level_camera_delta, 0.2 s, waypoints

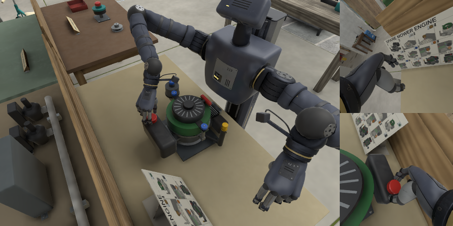R -112 700 575, -1 100 0, -33 0 -94, 52, tips 15 13 124, 23 80 125, 6 80 126, -10 40 66, -22 39 60. L 232 567 196, 0 100 0, 57 0 82, 63, tips 15 -8 124, 24 -85 125, 6 -85 125, -10 -40 66, -21 -39 60. Base. Camera 1639, -3 76 65, 100 4 0

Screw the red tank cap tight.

R499500499500465499500t500500500i500500500m500500500r500500500l500500500 L500500499t500500500i500500500m500499500r500500500l500500500 B500500500
